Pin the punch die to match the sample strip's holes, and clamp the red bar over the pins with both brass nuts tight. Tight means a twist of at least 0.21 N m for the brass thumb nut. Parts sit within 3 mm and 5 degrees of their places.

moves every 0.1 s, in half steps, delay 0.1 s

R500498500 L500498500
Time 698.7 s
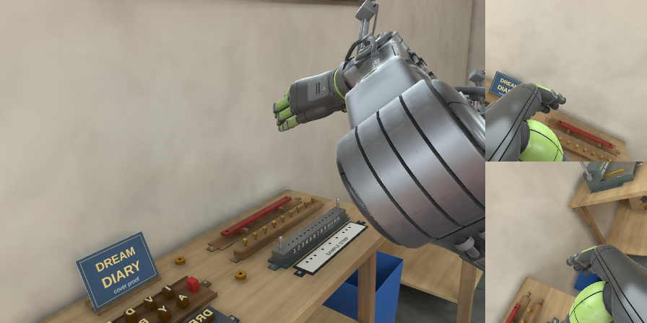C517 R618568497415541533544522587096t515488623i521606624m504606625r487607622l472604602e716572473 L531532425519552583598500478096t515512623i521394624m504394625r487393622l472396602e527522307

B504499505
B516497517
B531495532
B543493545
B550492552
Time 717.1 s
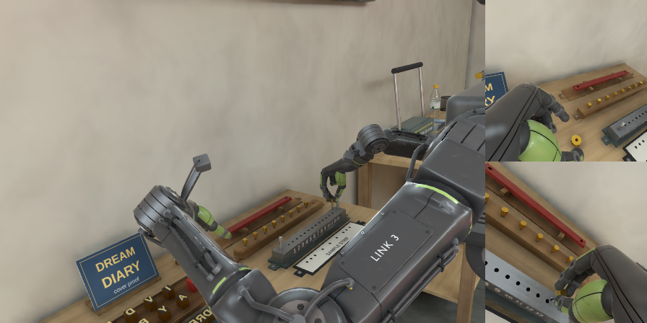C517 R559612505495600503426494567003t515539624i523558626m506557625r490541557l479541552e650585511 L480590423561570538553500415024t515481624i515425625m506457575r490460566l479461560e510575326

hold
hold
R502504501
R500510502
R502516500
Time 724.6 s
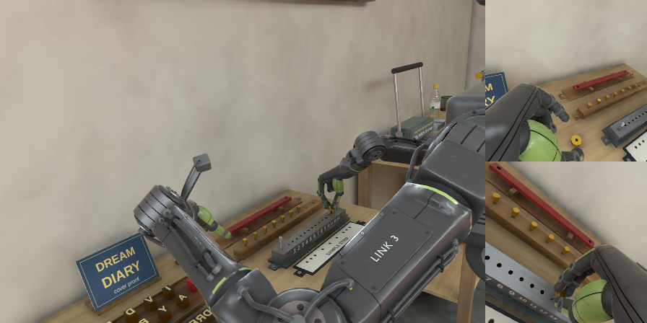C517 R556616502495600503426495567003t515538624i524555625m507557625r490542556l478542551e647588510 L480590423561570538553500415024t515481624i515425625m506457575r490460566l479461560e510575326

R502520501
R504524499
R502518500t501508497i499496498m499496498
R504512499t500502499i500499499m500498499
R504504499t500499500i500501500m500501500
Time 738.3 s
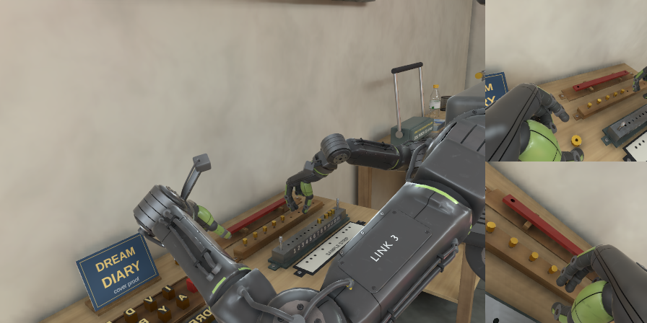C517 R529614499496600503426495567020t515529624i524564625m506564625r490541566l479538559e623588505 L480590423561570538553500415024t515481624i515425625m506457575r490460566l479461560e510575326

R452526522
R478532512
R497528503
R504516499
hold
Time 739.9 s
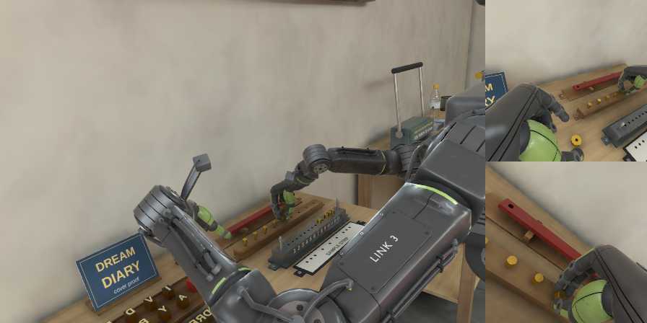C517 R520621503495600503426494567006t515535625i524557626m506556626r490541566l479538559e615588501 L480590423561570538553500415024t515481624i515425625m506457575r490460566l479461560e510575326

R502496501t501509497m500496498
R502480501r500500497l501500497
R505460497t500507498m499496498r500500497
R519446485l500500498
R535444468r500500497l500500498
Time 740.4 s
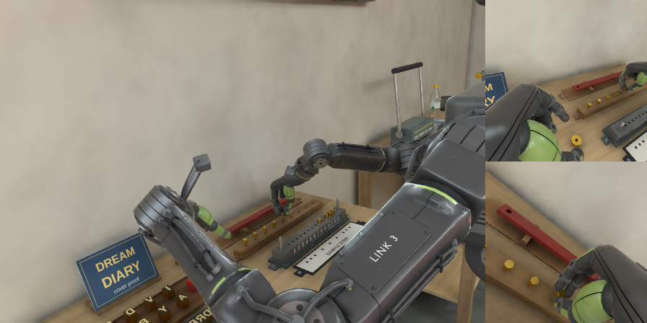C517 R520616502495600503426494567004t515537624i524557625m506555625r490541562l479539556e615587502 L480590423561570538553500415024t515481624i515425625m506457575r490460566l479461560e510575326

R556464451e521500511
R567488440t500509498i499495499m500496499r500500497l500501498e531512507
R566502442t500510497i499495498m500496498l500501498e529518501
R556504451i498494498m500495498r500501497l500501498
R539508466t501511497i498493498l500501498
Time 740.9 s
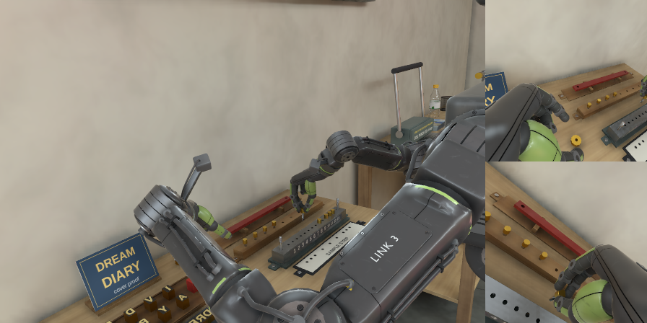C517 R535611489495600503426494567003t515538624i524557625m506555625r490540558l479540553e621588504 L481590423561570538553500415024t515481624i515425625m506457575r490460566l479461560e510575326

R522512480
R510510491r499501499l500501499
hold
Rt500508497r499501499
Rt500507498i499494498m500497499r500501499
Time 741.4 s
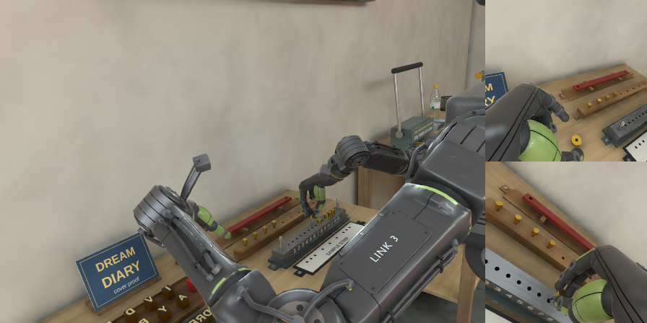C517 R539613485495600503426495567003t515538625i524558626m506555625r490542556l478542551e624591503 L480590423561570538553500415024t515481624i515425625m506457575r490460566l479461560e509575326

Rr500501500
R504500499t500507497
R504504501i499495498
R504510501
R502514501
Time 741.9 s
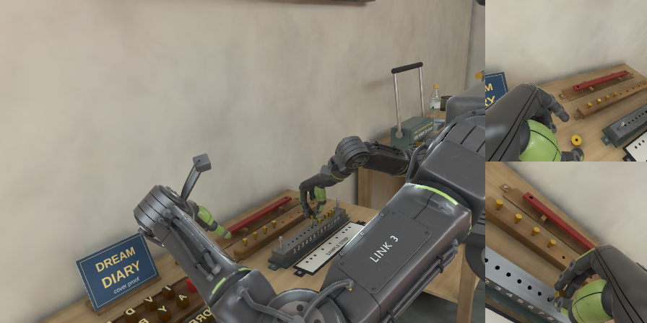C517 R539614485496600503426495567003t515537624i524557625m506554625r490543556l478542551e624591503 L480590423561570538553500415024t515481624i515425625m506457575r490460566l479461560e510575326

R502510500
hold
hold
hold
R502508500
R504520499
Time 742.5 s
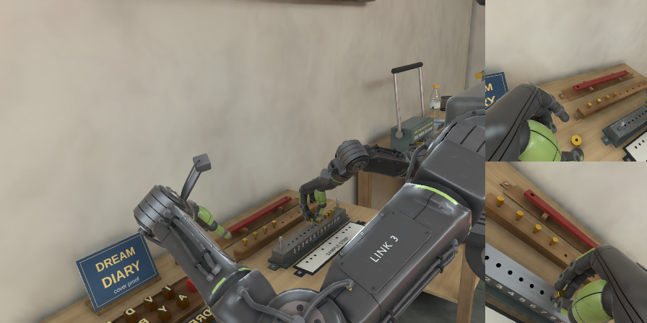C517 R539616485496600503426495567003t515537624i524557625m506554625r490543556l478542551e625592502 L480590423561570538553500415024t515481624i515425625m506457575r490460566l479461560e509575326

R504524499
R504518499t500506499i499496499m500498500
R502510500t500502500i500499500m500499500
Rt500499500i500501500m500501500
Rt500497500i500503500m500503500
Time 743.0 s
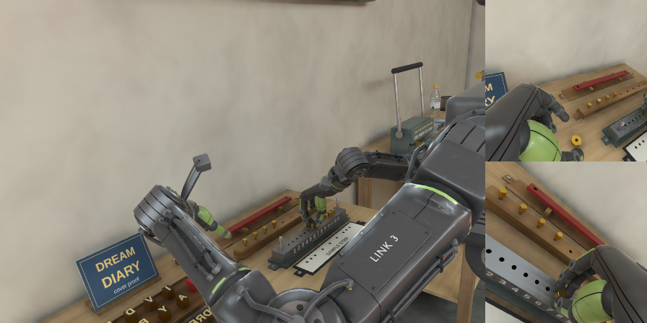C517 R539621485496600503426495567004t515537624i524557626m506555626r490543556l478542551e626594501 L480590423561570538553500415024t515481624i515425625m506457575r490460566l479461560e509575326

Rt500495500i500505500m500505500
Rt500492500i500507500m500510500r500499502l500498504
Rt500495500i500505500m500510499r500498507l500499503
Ri500502500m500505500r500498506l501498506
Rr500499503l501499504
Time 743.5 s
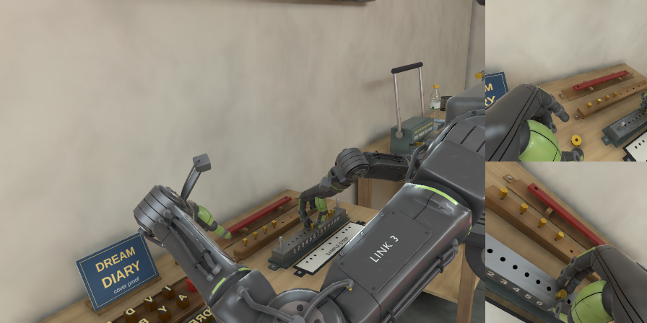C517 R539621485496600503426495567019t515530624i524564626m506564625r490542559l478540554e626594501 L480590423561570538553500415024t515481624i515425625m506457575r490460566l479461560e509575326

Rm500498500r500500502l500500503
R502494501r500500502l500500502
R500476502l500500502
R491460504r500500502
R459464517r500500502
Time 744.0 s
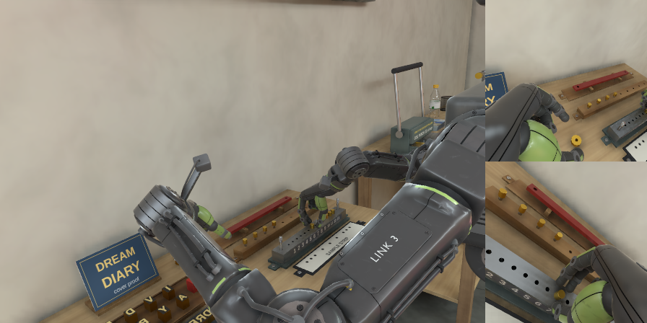C517 R539619485496600503426495567020t515529624i524564626m506564625r490541564l478539558e626593501 L480590423561570538553500415024t515481624i515425625m506457575r490460566l479461560e509575326

R427480529500502500500e441472496
R408492536
R406500536
R425516529
R452528520
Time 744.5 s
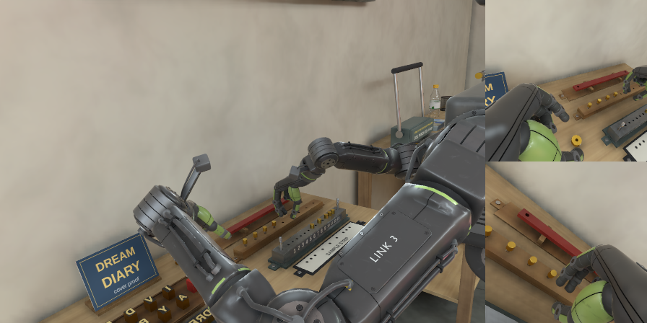C517 R520615493496600503427495568020t515529624i524564626m506564625r490541566l478539559e611587499 L480590423561570538553500415024t515481624i515425625m506457575r490460566l479461560e509575326

R478532512
R495526505
R502516500
hold
hold
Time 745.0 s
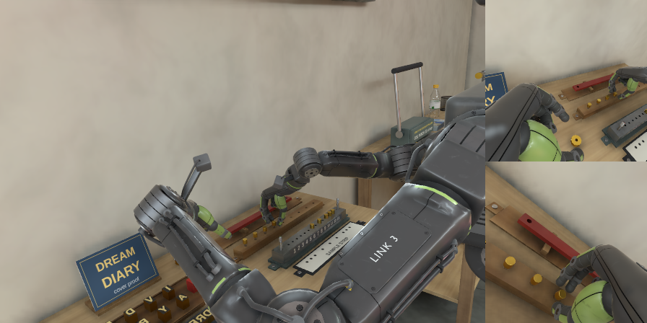C517 R512621496495600503427495568020t515529624i524564626m506564625r490541566l478539559e607588496 L481590423561570538553500415024t515481624i515425625m506457575r490460566l479461560e510575326

hold
Rt500505500i500494500m500495500
hold
Rt500505500i499493500
Rt500504500i499493500m500495500
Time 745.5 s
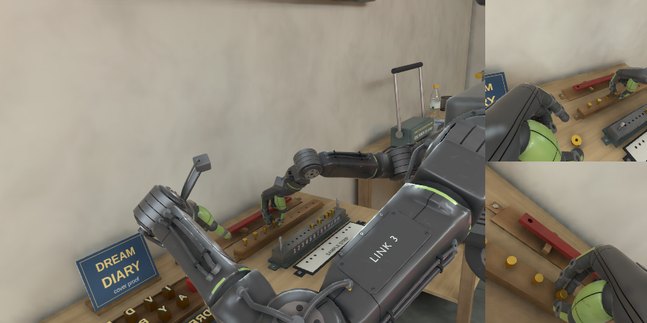C517 R512622495495600503427494568013t515533624i524560626m506561625r490541566l478539559e607588496 L480590423561570538553500415024t515481624i515425625m506457575r490460566l479461560e510575326

Rt500504500i500494500m500495500
Rt500504500i500493499
Rt500502499i500497499m500500499
Rt501507497i499497498m500498498r500500499l501500499
Rt501511496i498496498m500496498r500500497l501500497
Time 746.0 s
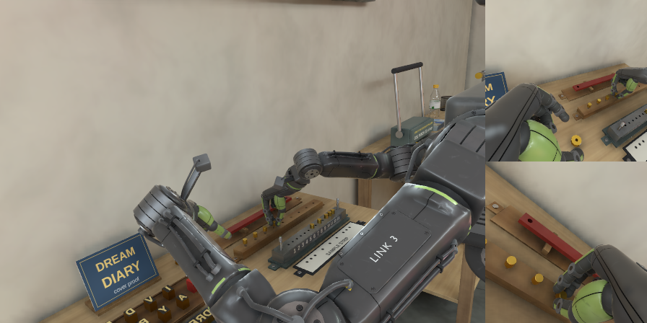C517 R512622495495600503427494568005t515535625i524553626m506557625r490541566l478539559e607588496 L480590423561570538553500415024t515481624i515425625m506457575r490460566l479461560e510575326

Rt501512496i498495498m500495498
R502494500t501510497r500500497
R502478501i499494498m500494497r500500497l501500498
R506458499l501501498
R519446487r500500497l500500498
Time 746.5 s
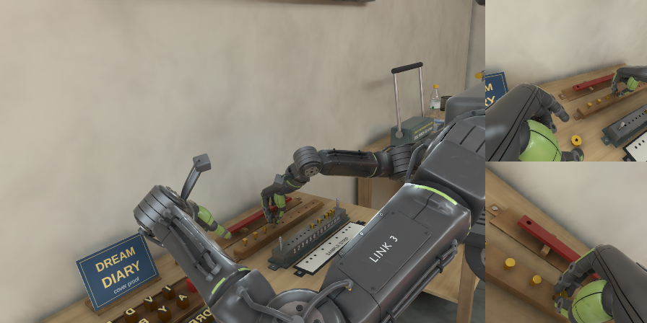C517 R512619496495600503427494568003t515537624i524553626m506557625r490540562l479539556e607587496 L480590423561570538553500415024t515481624i515425625m506457575r490460566l479461560e510575326

R536444470r500500497l500500498e508488515
R558464452e520502514
R572488443r500501497l500501498e531518507
R570502443e529524499
R558502452e522520497
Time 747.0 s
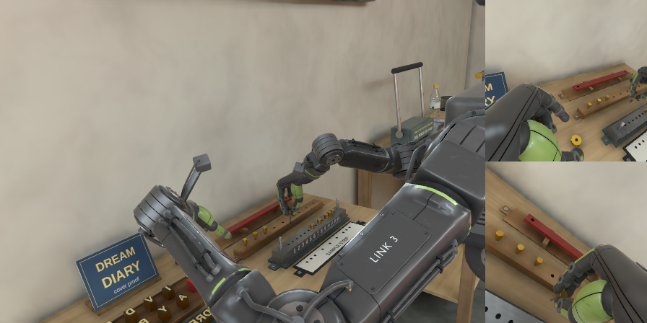C517 R525611485495600503427494568002t515537624i524553625m506557625r490541558l479540553e611587499 L480590423561570538553500415024t515481624i515425625m506457575r490460566l479461560e510575326

R539508467t502510497r500501499l500501499e516516496
R522514482
R511510493
Rr499501499
R504498499
